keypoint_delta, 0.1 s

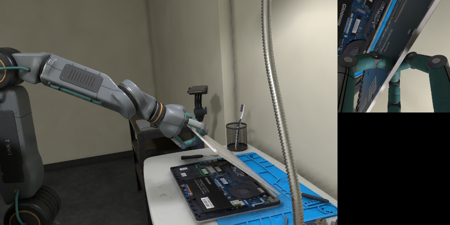R 73 271 837, 76 55 33, 56 -83 9, 0, tips 0 -9 132, 5 4 132, -5 4 132. Camera 442, -2 23 97, 100 9 0

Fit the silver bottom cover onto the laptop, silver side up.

R496509499496509500512483502t500518485i478487476m522486475
